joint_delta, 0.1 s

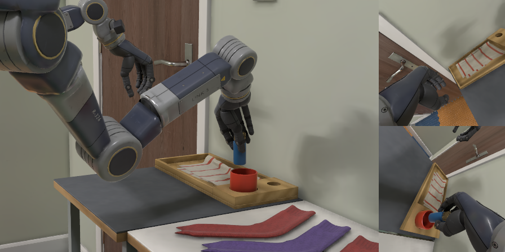R joints -20 50 29 73 6 -88 -75, 638 -103 127, 31 -15 -94, 42 91 -1, 20, tips 15 29 124, 21 65 125, 4 65 125, -13 59 122, -27 61 109. L joints 44 77 -65 75 63 -74 12, 634 253 206, 0 0 -100, -97 22 0, 20, tips 15 -29 124, 21 -64 126, 4 -64 126, -13 -65 122, -27 -67 109. Torso joints 519. Base. Camera -304 -987 413, 66 73 -19, 74 -67 1

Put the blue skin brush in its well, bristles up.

R571584486329525542416485t502523492i499486496m501492497r500501500l500501500 L500500500501500499500499t500500500m500501500r500500500l500501500 B500500500
